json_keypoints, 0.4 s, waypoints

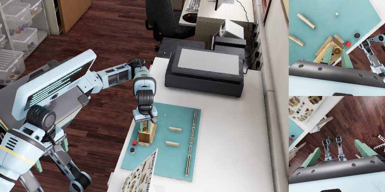R 340 -133 333, 0 0 -100, 0 -100 0, 110. L 384 367 113, 0 0 -100, -59 -81 0, 28. Base. Camera 1047 -508 1257, -46 61 -65, 79 62 1
{"right": {"points": [339.8, -133.2, 453.2, 339.8, -68.2, 333.2, 339.8, -198.2, 333.2]}, "left": {"points": [384.4, 366.7, 233.5, 370.1, 347.4, 113.5, 398.2, 386.2, 113.4]}, "base": [0.0, 0.0, 0.000]}

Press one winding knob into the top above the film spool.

{"right": {"points": [339.7, -133.2, 453.3, 339.7, -68.2, 333.3, 339.7, -198.2, 333.3]}, "left": {"points": [356.6, 405.9, 258.6, 347.5, 378.9, 138.6, 365.3, 433.0, 138.6]}}
